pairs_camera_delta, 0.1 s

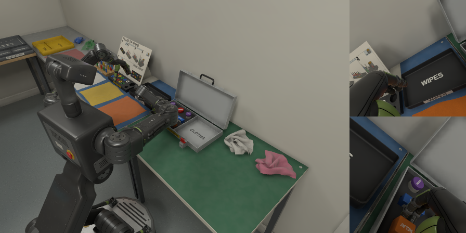R -105 -37 1489, 3 78 62, 78 -41 48, 23, tips 16 27 124, 24 65 126, 6 65 125, -11 42 56, -22 42 51. L -327 -254 1452, 2 79 62, -61 50 -61, 96, tips 15 12 123, 21 -106 124, 4 -106 125, -13 -107 122, -28 -104 102. Base. Camera 937, -2 -79 -62

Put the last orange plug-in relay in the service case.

R: position x=+0 y=+0 z=+1 grip=-14 thumb thumb_x=+2 thumb_y=+10 thumb_z=-2 index index_x=-1 index_y=-6 index_z=-2 middle middle_x=+0 middle_y=-4 middle_z=-1 ring ring_x=+0 ring_y=+0 ring_z=+0 little little_x=+1 little_y=-1 little_z=+0 | L: rotation rx=+0.1 ry=+0.0 rz=+0.1 | base forward=+0 left=+0 turn_left=+0.0
